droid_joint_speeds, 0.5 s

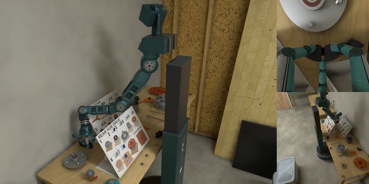R joints -29 28 60 39 -97 77, 429 273 69, 1 1 -100, 69 -73 0, 43, tips 0 -29 151, 26 15 151, -27 16 151. Torso joints 813. Base. Camera -440 1099 996, 44 -80 -42, -88 -47 -2

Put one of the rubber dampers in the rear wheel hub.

[0.10, -0.01, 0.86, 0.14, -0.32, 0.57, 0.81, 0.000, 0.000, 0.000, 0.000, 0.000, 0.000, 0.000, 0.000, 0.000, 0.000, 0.000, 0.000, 0.000]
